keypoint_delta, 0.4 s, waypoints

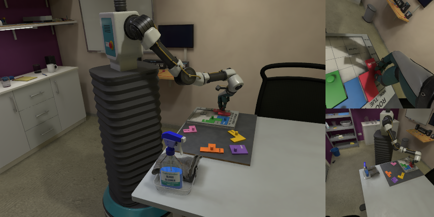R 354 604 1412, -2 100 -1, -26 0 96, 7, tips 15 33 124, 23 55 125, 6 55 125, -10 43 56, -22 42 51. Base. Camera 664, -2 38 92, 100 5 0

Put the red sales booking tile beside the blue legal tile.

R500508500498499505503499492t501510497i499494498m500496499r500500500l500500500 B500500500
